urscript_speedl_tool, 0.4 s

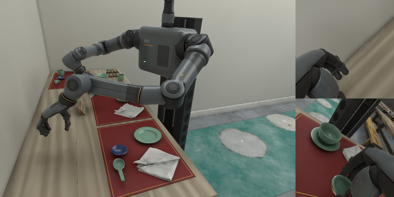R -304 440 1009, 0 100 1, 100 0 6, 34, tips 16 18 124, 25 68 124, 6 70 125, -14 63 121. L -351 441 623, 0 100 1, 98 0 22, 54, tips 17 -11 123, 27 -81 125, 6 -82 125, -16 -82 121. Base. Camera 1319, 2 42 91, 100 -5 0

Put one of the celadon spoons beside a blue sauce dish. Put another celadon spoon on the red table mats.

speedl(in_tool([0.001, 0.000, 0.000, 0.00, 0.00, 0.00]), a=5) # right
rq_move(204) # right
set_thumb([0.000, 0.000, 0.000]) # right
set_index([0.000, 0.000, 0.000]) # right
set_middle([0.000, 0.000, 0.000]) # right
set_ring([0.000, 0.000, 0.000]) # right
speedl(in_tool([0.000, 0.000, 0.000, 0.00, 0.00, 0.00]), a=5) # left
rq_move(112) # left
set_thumb([0.000, 0.000, 0.000]) # left
set_index([0.000, 0.000, 0.000]) # left
set_middle([0.000, 0.000, 0.000]) # left
set_ring([0.000, 0.000, 0.000]) # left
set_base([-0.018, 0.000, 0.074])
